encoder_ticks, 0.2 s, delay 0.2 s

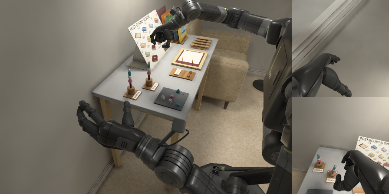R joints 82 50 -69 106 59 -74 79, 552 -182 251, 11 36 -93, 96 -29 0, 24, tips 16 20 106, 16 75 108, 6 43 74, -10 40 66, -22 39 59. L joints -3 35 24 125 45 -23 75, 475 362 336, 76 -65 5, -60 -73 -32, 96, tips 15 12 123, 21 -106 124, 4 -106 125, -13 -107 122, -28 -104 102. Torso joints 317. Base. Camera 221 640 662, 34 -69 -64, -90 -43 -2
2983,2616,1267,3252,2716,1200,2945,24,16,20,106,16,75,108,6,43,74,-10,40,66,-22,39,59,2012,2446,2318,3466,2562,1785,2903,96,15,12,123,21,-106,124,4,-106,125,-13,-107,122,-28,-104,102,317,0,0,2048

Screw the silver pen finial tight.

done
